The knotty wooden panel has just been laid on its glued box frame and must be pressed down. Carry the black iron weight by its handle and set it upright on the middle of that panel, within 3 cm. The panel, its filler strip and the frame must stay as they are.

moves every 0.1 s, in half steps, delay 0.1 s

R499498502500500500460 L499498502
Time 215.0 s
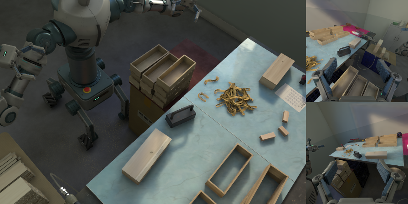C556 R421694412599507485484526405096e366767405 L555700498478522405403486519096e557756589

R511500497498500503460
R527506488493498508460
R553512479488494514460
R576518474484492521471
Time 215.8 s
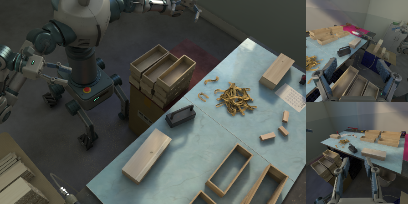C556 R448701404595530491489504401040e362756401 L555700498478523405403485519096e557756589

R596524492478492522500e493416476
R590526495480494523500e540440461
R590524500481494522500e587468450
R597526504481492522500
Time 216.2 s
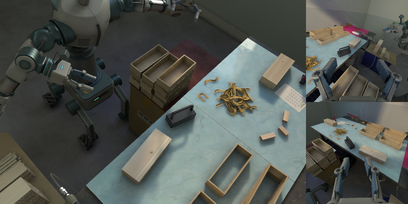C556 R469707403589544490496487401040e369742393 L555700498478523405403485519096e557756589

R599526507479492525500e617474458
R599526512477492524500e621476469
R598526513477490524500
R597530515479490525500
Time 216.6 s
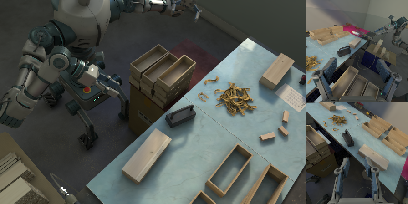C556 R491714405580559488506472404040e395737387 L555700498478523405403485519096e557756589

R596530517479492525500
R596530517479492525500
R595530519479492525500
R594532520478492522500
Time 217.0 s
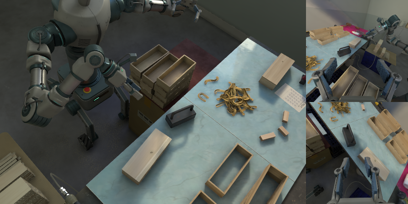C556 R512722408568571483519460410040e419732388 L555700498478523405403485519096e557756589

R594536520478492522500
R592538519479490525500
R590540518479490525500
R587544517480492523500
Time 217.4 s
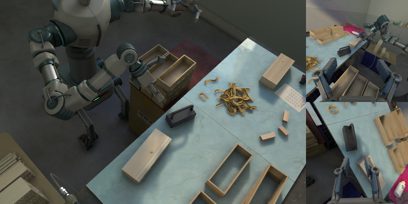C556 R533731412555579475534452419040e440727395 L555700498478522405403485519096e557756589

R582546514482494520500
R571546508490496510500
R554542502495498502500
R534534496498498499500
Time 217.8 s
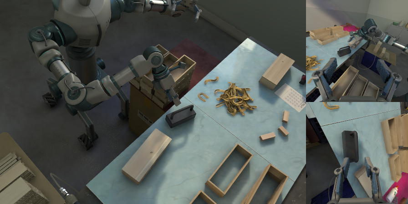C556 R548742414548582470541448425040e453726403 L555700498478522405403485519096e557756589

R519520495
hold
R500498500
R497496501
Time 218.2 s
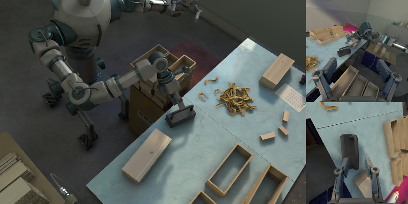C556 R551745413549582470541448425040e454727404 L555700498478522405403485519096e557756589

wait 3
R496494500
hold
R495494502
hold
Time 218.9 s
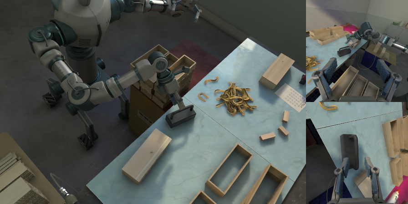C556 R551744413549582470541448425040e454727404 L555700498478522405403485519096e557756589

R497496501
hold
R500500500
R501504498
R502506497
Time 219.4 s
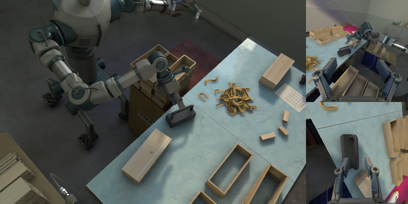C556 R551745413549582470541448425040e454728404 L555700498478522405403485519096e557756589

R502506497
R502506497
R502506497
R502506497
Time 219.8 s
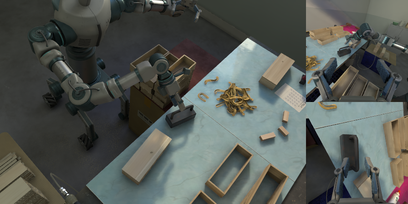C556 R552747412549582470541448425040e454728404 L555700498478522405403485519096e557756589

R502506497
R504506497
R504506497
R501506498
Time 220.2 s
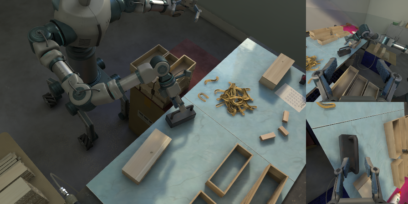C556 R554749411549582470541448425040e454729404 L555700498478522405403485519096e557756589

R501506498
R502506497500502500500
R502506497
R504506497
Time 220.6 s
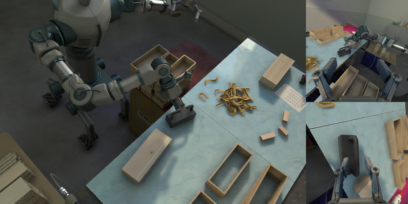C556 R555751411548582470541448425040e455730405 L555700498478522405403485519096e557756589

R504506497
R502506497
R502506497
hold
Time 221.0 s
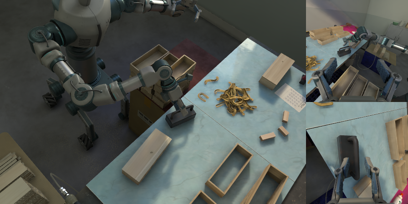C556 R556753410548582470541448425040e455731405 L555700498478522405403485519096e557756589

hold
hold
R496496500500500500460
hold
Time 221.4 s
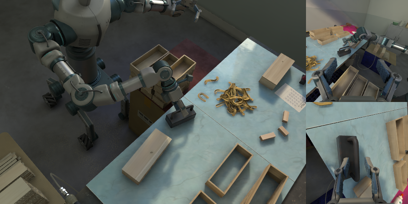C556 R556754410548582470541448425039e455731405 L555700498478522405403485519096e557756589

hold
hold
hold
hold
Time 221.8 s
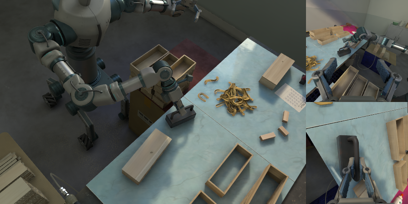C556 R556754410548582470541448425011e455731405 L555700498478522405403485519096e557756589

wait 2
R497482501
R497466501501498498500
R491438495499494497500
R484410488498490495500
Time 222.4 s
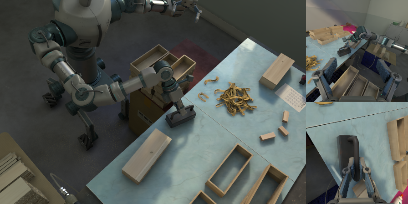C556 R556752409547583471543450425011e456730405 L556701497478523405403485519096e557756589

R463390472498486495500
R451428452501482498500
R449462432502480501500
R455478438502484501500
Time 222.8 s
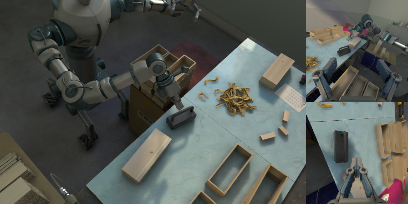C556 R548733399553582477551448432000e447722399 L555700498478522405403485519096e557756589

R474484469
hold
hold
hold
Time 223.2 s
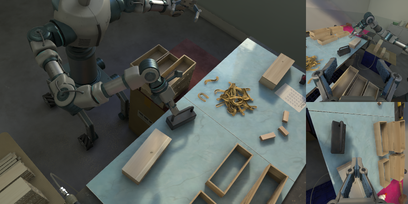C556 R545732395553582479554448433000e444722397 L555700498478522405403485519096e557756589

hold
R498498515496504500534
R503502531490510501500
R508506551485518506500
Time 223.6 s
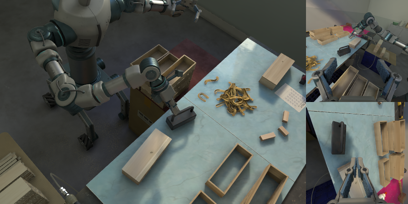C556 R545732399552581474552446433017e445721398 L555700498478522405403485519096e557756589

R512510564480522507500
R516514571477524508500
R518520567477524508500
R519530552480522507500
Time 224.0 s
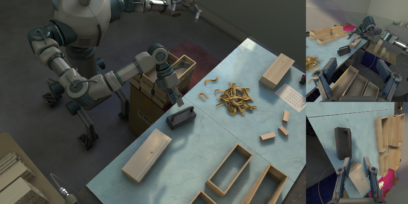C556 R549736413541578453543438434034e457718407 L555700498478522405403485519096e557756589

R521536532484518505500
R517532510489512503500
R510522494495506502500
R501510494
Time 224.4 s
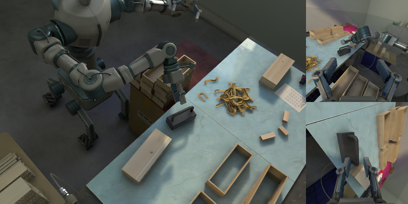C556 R553743416534574443538433436034e464719413 L555700498478522405403485519096e557756589

R497502498
hold
hold
R498496499
R499500497
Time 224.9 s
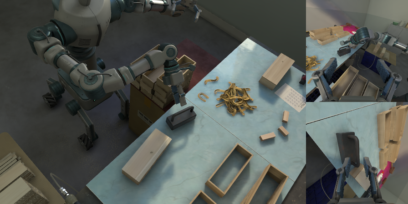C556 R553744416534574443538433436034e464720413 L555700498478522405403485519096e557756589

R500504496
R501506494
R502504492
R501504494
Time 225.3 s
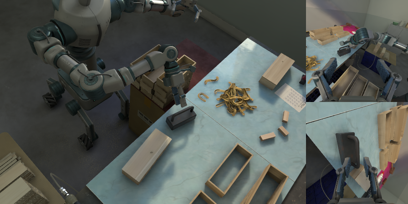C556 R554746415534575443538433436034e464720413 L555700498478522405403485519096e557756589

R501504494
R501504494
R501504494
R501504494
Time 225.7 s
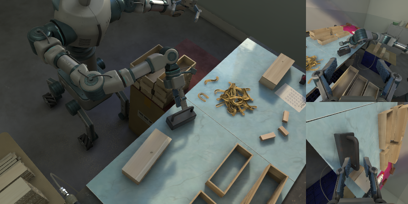C556 R555747413534575443538433436034e464721413 L555700498478522405403485519096e557756589

R501504494
R501504494
R501506494
R501506494
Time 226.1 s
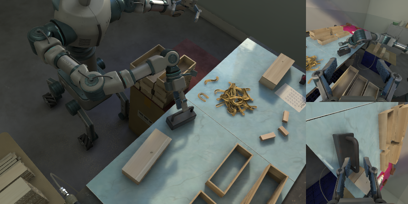C556 R556749412534575443538433436034e464722413 L555700498478522405403485519096e557756589

R501506494
R501504494
R501504494
R499504493
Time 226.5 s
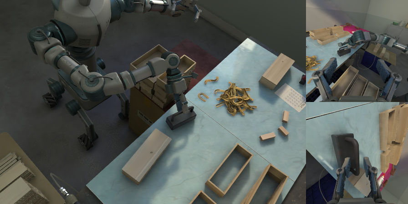C556 R557751410534575443539433436034e464723413 L555700498478522405403485519096e557756589

R498506495
R501506494
R501504494
R500502496
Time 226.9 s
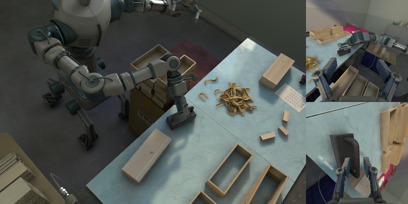C556 R558753409534575443539433436034e464724413 L555700498478522405403485519096e557756589

hold
hold
hold
R497496501498500499466
hold
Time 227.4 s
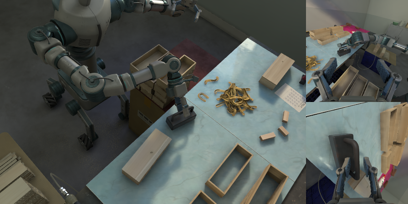C556 R558753408534574443538433436034e464724413 L555700498478522405403485519096e557756589

hold
hold
hold
R497496501501500498500
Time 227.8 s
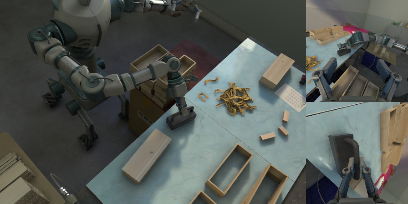C556 R558753408535574442539433437011e464724413 L555700498478522405403485519096e557756589

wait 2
R497482501
R497466501
R496436500
R490408497499496497500
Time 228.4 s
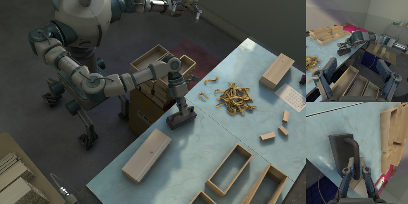C556 R559750408534575443539434436011e464722413 L556701497478523405403485519096e557756589

R469394485499490497500
R453408462499484497500
R438432438499482497500
R433454428499482497500
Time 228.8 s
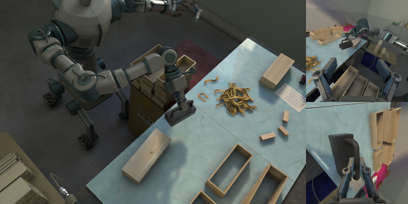C556 R551734400540575448545434440011e454715405 L556700498478522405403485519096e557756589

R428464423497482498500e425516446
R427470425497482498500e423520453
R427480425498482499500e420516458
R429484426499482497500e419514464
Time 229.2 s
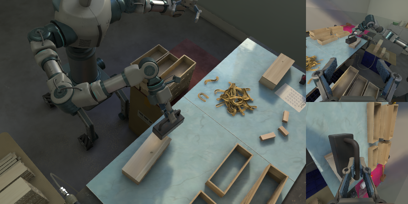C556 R537731382548574453553433448011e436718393 L555700498478522405403485519096e557756589

R428492428499484497500e423518470
R431496431498484499500e428520478
R439506441500486500500e438520484
R451510452498490499500e451520489
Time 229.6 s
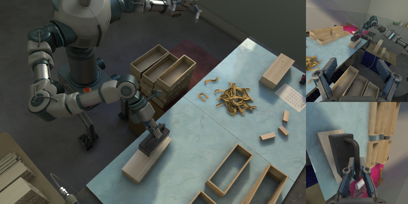C556 R523733366554574460559433455011e419722388 L555700498478523405403485519096e557756589

R465512472e469518494
R479508488e485514498
R490498501501500498500e500506500
Re502502501 L497498505
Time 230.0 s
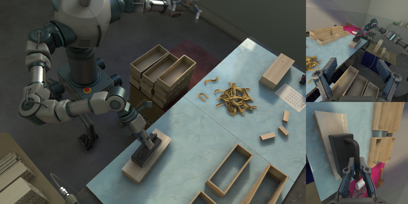C556 R519739361555574461560433457011e414725386 L555700497478523405403485519096e557756589

hold
hold
hold
R494484506
hold
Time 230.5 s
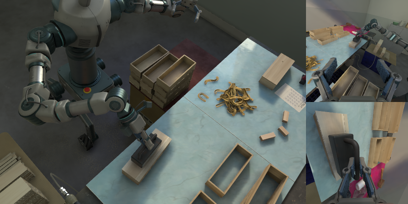C556 R519739361555574461560433456011e414725387 L555700497478523405403485519096e556756589

R493482508
hold
R493482508
R494482506
hold
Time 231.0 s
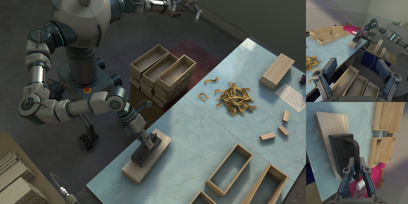C556 R519738362555574461560433456011e413725386 L555700497478523405403485519096e556756589

R494486506
R496490507
R496494507
R498494508
R496494507
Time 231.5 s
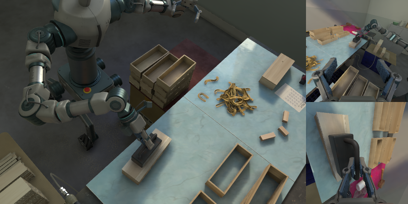C556 R519740362555574461560433457011e414726387 L555700497478523405403485519096e556756589

R494494506
R493494505
R493498505
R495502504
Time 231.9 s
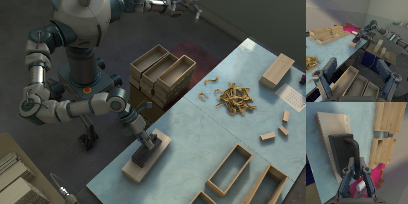C556 R519741362555574460560432458011e413727387 L555700498478522405403485519096e556756588

R494486503500500500500
R494486503503500499500
R496486503501500498500
hold
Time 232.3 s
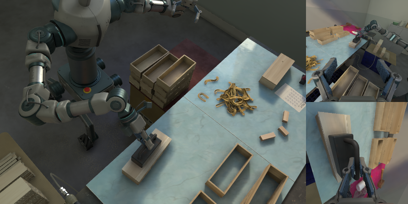C556 R519741362554574460560433458011e413727387 L555700498478523405403485519096e556757588

hold
hold
R494486503
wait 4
R496496503500500500523
hold
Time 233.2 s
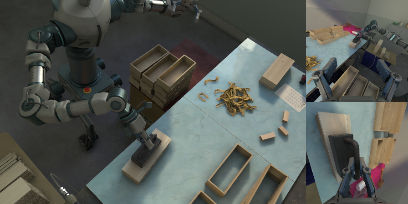C556 R519741362555574460560433458011e413727386 L556700498478523405403485519096e556756589

R496500503
hold
R494496503503500499500
R485482510
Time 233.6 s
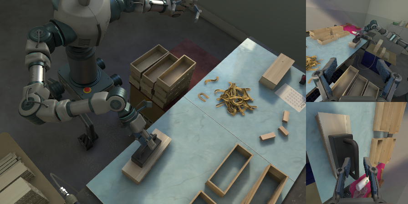C556 R519741363555574460560433458034e413727387 L555701498478523405403485519096e556757588

R474464518501500498500
R463448525497500496500
R456438530497500494500
R455438532495500493500
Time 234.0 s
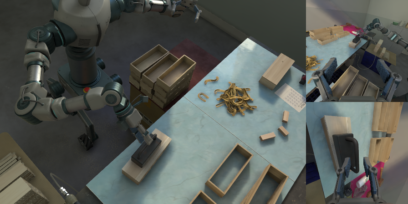C556 R513733367556572460559431458034e407724386 L555700498478522405403485519096e556757588

R460446526495500493500
R471458518497500494500
R482474511
hold
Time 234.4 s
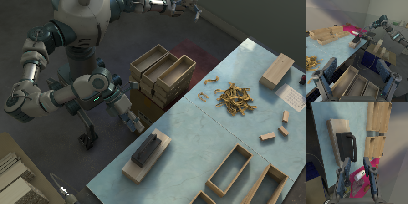C556 R506723372560568458555427460034e402721386 L555700498478522405403485519096e556757588

hold
R497496501
hold
hold
hold
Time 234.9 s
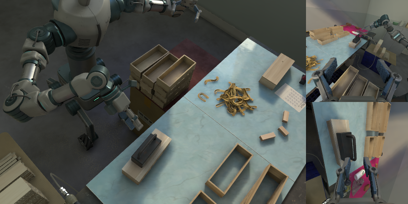C556 R506723372560568458555427460034e402721386 L555700498478522405403485519096e556757588

R497498498
R497498496
hold
hold
hold
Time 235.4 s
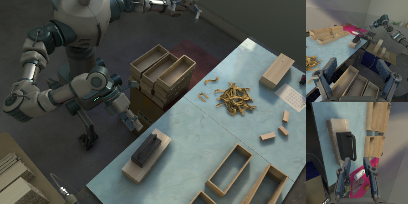C556 R506723371560568458555427460034e402721386 L555700498478522405403485519096e556757588

hold
hold
hold
hold
